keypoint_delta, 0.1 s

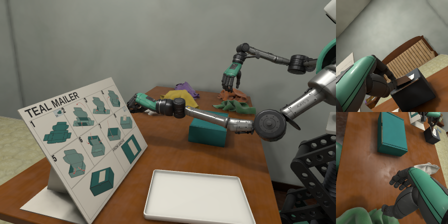R 383 275 1281, 17 97 15, -71 22 -66, 52, tips 15 13 124, 21 80 125, 4 80 125, -12 81 122, -28 83 109. L -147 319 934, -74 64 20, 62 77 -17, 0, tips 15 -43 123, 17 -53 124, 7 -45 63, -10 -42 57, -22 -42 51. Base. Camera 434, 2 32 95, 100 -5 0

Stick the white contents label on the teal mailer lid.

R500500500503499503497501497t500500500m500500500r500500500l500500500 L516471496501501500501501500t501487494i502515494m500500500r500500500l500500500 B500500500
